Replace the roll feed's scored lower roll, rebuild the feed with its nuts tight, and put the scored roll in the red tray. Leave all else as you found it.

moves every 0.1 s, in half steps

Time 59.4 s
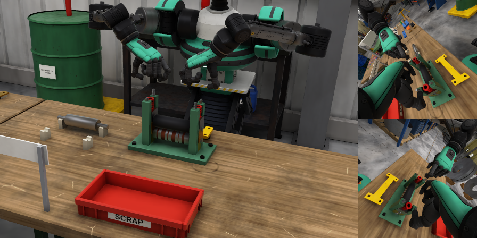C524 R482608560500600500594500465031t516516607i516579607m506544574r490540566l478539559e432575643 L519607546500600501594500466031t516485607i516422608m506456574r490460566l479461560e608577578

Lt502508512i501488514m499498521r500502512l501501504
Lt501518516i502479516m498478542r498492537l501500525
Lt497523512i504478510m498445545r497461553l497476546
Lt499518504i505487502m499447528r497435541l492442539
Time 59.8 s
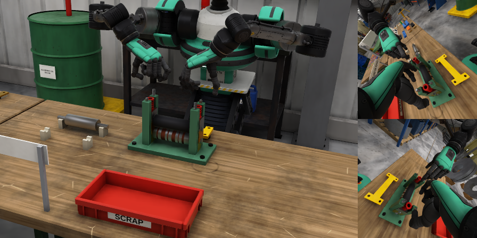C524 R482608560500600500594500465031t516516607i516579607m506544574r490540566l478539559e432575643 L519607546500600501594500466082t516506624i519397624m504421624r487440615l478452599e608577578

Lt499510500i503495500m500460508r498449519l493441518
Lt500504499m500482500r501473501
Lm500492499r501487497l500485495
Ll500493497
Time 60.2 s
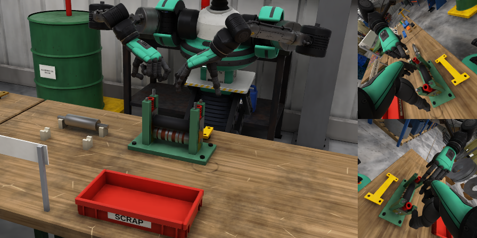C524 R482608560500600500594500465031t516516607i516579607m506544574r490540566l478539559e432575643 L519607546500600501594500466096t516512623i521394624m504394625r488396622l472400604e608577578

Rt501498504i500503506m500500504r500500501 Ll500494497
Rt503491512i501511514m499502520r500498512l501498506
Rt500482516i502521516m498522542r498508538l501500526
Rt497477511i504522509m498555544r497539553l497523546
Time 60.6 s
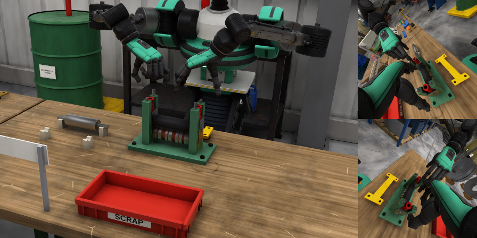C524 R482608560500600500594500465058t517502622i517597624m505553608r490541593l480537577e432575643 L519607546500600501594500466096t515512623i521394624m504394625r488393621l472395602e608577578

Rt499483505i505513503m499553529r496565541l492558539
Rt499490500i503505500m500540508r499550519l492562516
Rm500518500r501526501l497538498
Rr501512498l500516493
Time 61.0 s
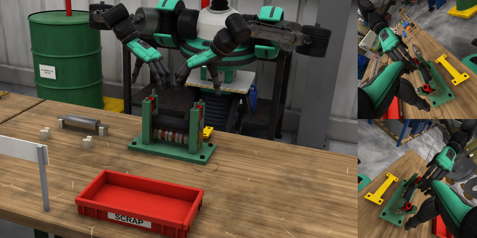C524 R482608560500600500594500465096t515488623i521606624m504605625r487599623l472599605e432575643 L519607546500600501594500466096t515512623i521394624m504394625r488393621l472395602e608577578

hold
Rl500504498
Rr500502499
Rt500501501i500499501m500498500r500499499l499497501 Lt500494501i500505501m500502500r500503500l500501501
